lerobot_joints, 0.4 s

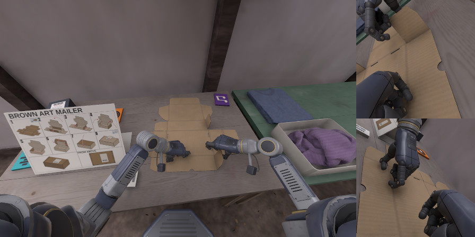R joints 92 41 -96 106 83 -64 -56, 403 -176 46, 13 24 -96, 46 85 27, 30, tips 16 16 107, 16 78 107, 6 44 75, -10 40 66, -21 40 59. L joints 36 19 -66 100 41 -77 -38, 391 1 -1, 1 0 -100, -29 96 0, 28, tips 16 -17 107, 16 -77 107, 6 -43 75, -10 -40 67, -21 -40 59. Torso joints 563. Base. Head 0 48. Camera 109 -1 623, 67 0 -74, 0 -100 0
{"right_j1.pos": 91.9, "right_j2.pos": 41.4, "right_j3.pos": -96.4, "right_j4.pos": 105.9, "right_j5.pos": 83.0, "right_j6.pos": -63.7, "right_j7.pos": -55.6, "right_grip.pos": 31, "right_thumb_x.pos": 15.7, "right_thumb_y.pos": 16.2, "right_thumb_z.pos": 106.8, "right_index_x.pos": 16.0, "right_index_y.pos": 77.5, "right_index_z.pos": 107.5, "right_middle_x.pos": 6.0, "right_middle_y.pos": 43.9, "right_middle_z.pos": 74.7, "right_ring_x.pos": -9.9, "right_ring_y.pos": 39.7, "right_ring_z.pos": 66.3, "right_little_x.pos": -21.3, "right_little_y.pos": 39.6, "right_little_z.pos": 59.1, "left_j1.pos": 36.4, "left_j2.pos": 19.4, "left_j3.pos": -66.4, "left_j4.pos": 100.2, "left_j5.pos": 41.2, "left_j6.pos": -77.4, "left_j7.pos": -38.0, "left_grip.pos": 30, "left_thumb_x.pos": 16.0, "left_thumb_y.pos": -16.7, "left_thumb_z.pos": 106.6, "left_index_x.pos": 16.2, "left_index_y.pos": -76.9, "left_index_z.pos": 107.3, "left_middle_x.pos": 6.2, "left_middle_y.pos": -43.4, "left_middle_z.pos": 74.6, "left_ring_x.pos": -9.9, "left_ring_y.pos": -40.2, "left_ring_z.pos": 66.6, "left_little_x.pos": -21.3, "left_little_y.pos": -39.6, "left_little_z.pos": 59.2, "t1.pos": 563.5, "forward.pos": 0.0, "left.pos": 0.0, "turn_left.pos": 0.0, "pan.pos": 0.0, "tilt.pos": 48.0}

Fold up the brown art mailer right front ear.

{"right_j1.pos": 90.7, "right_j2.pos": 35.6, "right_j3.pos": -105.0, "right_j4.pos": 112.1, "right_j5.pos": 58.1, "right_j6.pos": -57.1, "right_j7.pos": -31.7, "right_grip.pos": 31, "right_thumb_x.pos": 15.8, "right_thumb_y.pos": 16.2, "right_thumb_z.pos": 106.2, "right_index_x.pos": 15.9, "right_index_y.pos": 77.5, "right_index_z.pos": 107.4, "right_middle_x.pos": 6.0, "right_middle_y.pos": 44.0, "right_middle_z.pos": 74.6, "right_ring_x.pos": -10.4, "right_ring_y.pos": 40.6, "right_ring_z.pos": 66.4, "right_little_x.pos": -21.1, "right_little_y.pos": 39.6, "right_little_z.pos": 59.1, "left_j1.pos": 36.6, "left_j2.pos": 18.7, "left_j3.pos": -66.8, "left_j4.pos": 99.0, "left_j5.pos": 40.9, "left_j6.pos": -76.6, "left_j7.pos": -38.7, "left_grip.pos": 35, "left_thumb_x.pos": 18.5, "left_thumb_y.pos": -14.4, "left_thumb_z.pos": 107.7, "left_index_x.pos": 14.2, "left_index_y.pos": -82.9, "left_index_z.pos": 109.3, "left_middle_x.pos": 6.2, "left_middle_y.pos": -43.4, "left_middle_z.pos": 74.8, "left_ring_x.pos": -10.4, "left_ring_y.pos": -40.2, "left_ring_z.pos": 66.3, "left_little_x.pos": -21.1, "left_little_y.pos": -39.6, "left_little_z.pos": 59.1, "t1.pos": 562.6, "forward.pos": 0.2, "left.pos": 0.1, "turn_left.pos": 0.0, "pan.pos": -0.1, "tilt.pos": 48.0}
